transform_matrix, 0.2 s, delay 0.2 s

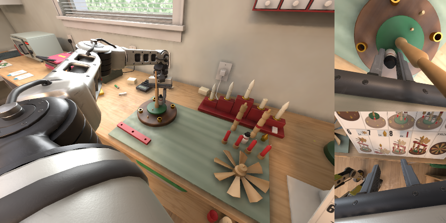R 367 -335 1095, 41 28 -87, 57 -82 0, 44. L 431 497 934, -17 -16 -97, -65 76 -1, 25. Base. Head 49 41. Camera 96 64 1328, 50 57 -65, 75 -66 0
right matrix: 0.710 0.571 0.411 0.367 0.495 -0.821 0.285 -0.335 0.500 0.001 -0.866 1.095; gripper: 0.044
left matrix: -0.737 -0.653 -0.174 0.431 -0.633 0.758 -0.158 0.497 0.235 -0.006 -0.972 0.934; gripper: 0.025
base: 0.000 0.000 0.000
head: 0.851 0.710

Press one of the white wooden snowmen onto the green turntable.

right matrix: 0.710 0.571 0.411 0.367 0.495 -0.821 0.285 -0.335 0.500 0.002 -0.866 1.095
left matrix: -0.735 -0.653 -0.180 0.431 -0.635 0.757 -0.153 0.497 0.237 0.002 -0.972 0.929; gripper: 0.044
head: 0.848 0.710
